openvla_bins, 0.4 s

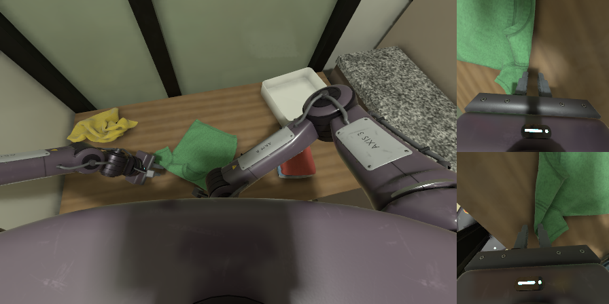R -26 175 686, -9 15 98, 30 -94 17, 20. L -279 74 734, 28 20 94, -38 92 -8, 20. Base. Head 0 64. Camera 722, 0 -43 -90

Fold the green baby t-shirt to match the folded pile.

127 120 106 109 116 116 0 126 125 103 111 110 120 0 128 128 128 128 128
